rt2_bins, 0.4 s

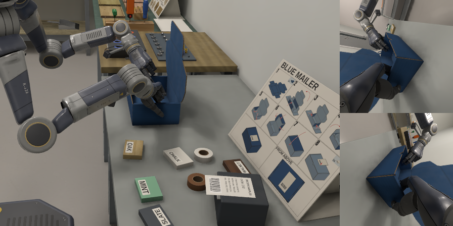R 548 -123 51, 58 1 -82, 8 99 7, 16, tips 14 34 123, 24 65 125, 6 66 125, -10 42 56, -22 42 51. L 569 131 48, 57 -10 -82, 9 99 -6, 16, tips 15 -42 123, 23 -73 125, 6 -73 125, -10 -43 56, -22 -42 51. Base. Camera 254 -1266 649, 25 86 -45, 97 -24 7

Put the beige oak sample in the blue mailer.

0 111 124 172 133 158 123 40 129 106 129 128 149 129 128 149 129 128 127 132 128 126 134 117 130 157 129 143 128 26 128 154 128 128 111 129 128 110 128 128 130 133 128 128 133 128 128 128
